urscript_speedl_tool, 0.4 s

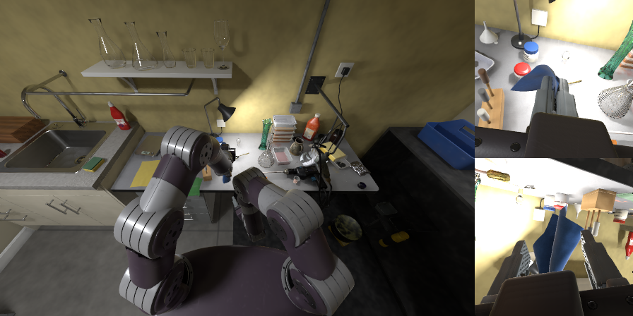R 23 753 407, -26 35 90, -86 34 -38, 63. L -51 571 585, 0 42 91, 100 0 0, 6. Base. Head 0 48. Camera 1688, 1 74 67, 100 -1 0

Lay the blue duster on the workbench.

speedl(in_tool([-0.042, 0.061, 0.092, 0.11, -0.43, 0.03]), a=5) # right
rq_move(73) # right
speedl(in_tool([0.000, 0.000, 0.000, 0.00, 0.00, 0.00]), a=5) # left
rq_move(245) # left
set_base([0.000, 0.000, 0.000])
set_head([0.00, 0.00])
